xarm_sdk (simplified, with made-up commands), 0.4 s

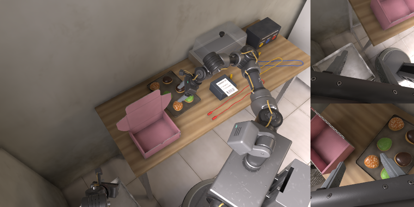R 533 -254 176, 44 33 -83, 55 -83 -4, 84. L 512 348 201, 27 -46 -85, -87 -50 0, 68. Base. Camera 102 456 1362, 36 -41 -84, -80 -59 -6
right.set_servo_cartesian([533.3, -254.0, 175.9, -177.6, -33.6, 32.2])
right.set_gripper_position(649)
left.set_servo_cartesian([511.7, 347.8, 201.4, -179.8, -32.0, -60.3])
left.set_gripper_position(523)
base.move(0.0, 0.0, 0.0)

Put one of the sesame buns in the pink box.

right.set_servo_cartesian([528.7, -270.6, 119.9, -179.5, -21.4, 24.0])
left.set_servo_cartesian([511.6, 347.7, 200.9, -179.8, -32.0, -60.3])
base.move(-0.1, 0.0, 0.0)
